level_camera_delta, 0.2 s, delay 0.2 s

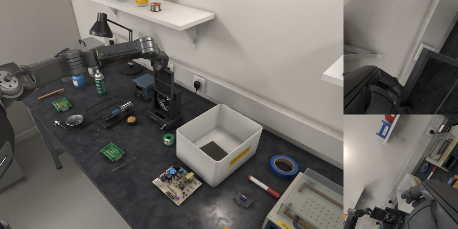R -99 445 170, -34 -13 93, 88 31 36, 81, tips 13 -10 103, 18 89 104, 3 90 105, -11 90 102, -24 88 86. L -63 554 1037, -23 90 37, -74 8 -67, 5, tips 12 -31 104, 20 -48 105, 5 -48 105, -9 -35 47, -18 -35 43. Camera 858, -1 63 78, 100 1 0

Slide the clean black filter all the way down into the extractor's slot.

R500500500500500500500 L498520498500500500495t502482492i498509497m499508496r500500500l500500500
